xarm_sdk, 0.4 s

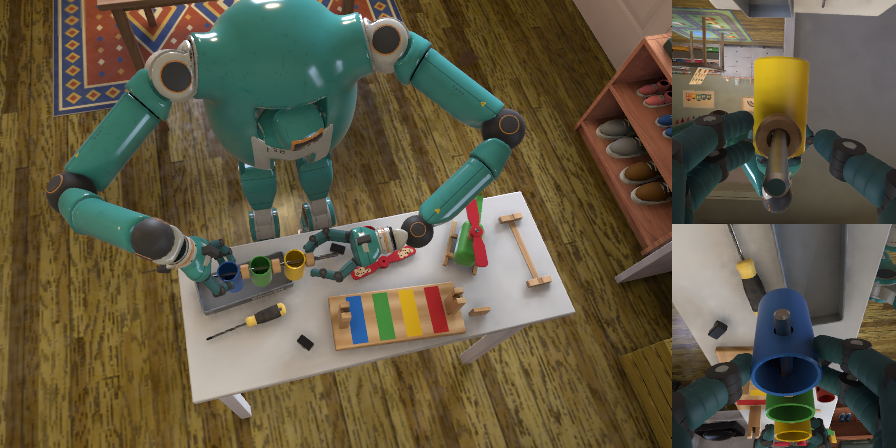R 440 -202 217, 1 42 -91, -100 2 0, 36, tips 0 -27 145, 12 27 146, -12 26 146. L 442 -13 199, 0 -98 -20, 100 0 1, 40, tips 0 29 145, 12 -28 147, -12 -28 147. Base. Camera 853 -122 1238, -42 15 -90, 23 97 6
right.set_servo_cartesian([440.1, -202.3, 217.0, 179.9, 24.9, -91.3])
right.set_gripper_position(243)
right.move_thumb(0.0, -26.8, 145.2)
right.move_index(11.5, 26.5, 146.1)
right.move_middle(-11.5, 26.4, 146.3)
left.set_servo_cartesian([442.5, -13.3, 198.8, 177.6, 78.3, 87.4])
left.set_gripper_position(271)
left.move_thumb(0.0, 29.1, 145.2)
left.move_index(11.5, -28.4, 146.6)
left.move_middle(-11.5, -27.9, 146.6)
base.move(0.0, 0.0, 0.0)

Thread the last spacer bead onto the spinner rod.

right.set_servo_cartesian([440.6, -203.4, 216.9, 179.9, 25.2, -91.3])
right.set_gripper_position(143)
right.move_thumb(0.0, 7.8, 129.3)
right.move_index(11.5, 1.4, 138.9)
right.move_middle(-11.5, -3.1, 133.8)
left.set_servo_cartesian([442.3, 15.3, 197.8, 175.4, 78.0, 85.3])
left.set_gripper_position(273)
left.move_thumb(0.0, 29.2, 145.2)
left.move_index(11.5, -28.9, 146.5)
left.move_middle(-11.5, -28.0, 146.6)
base.move(0.0, -0.1, 0.0)
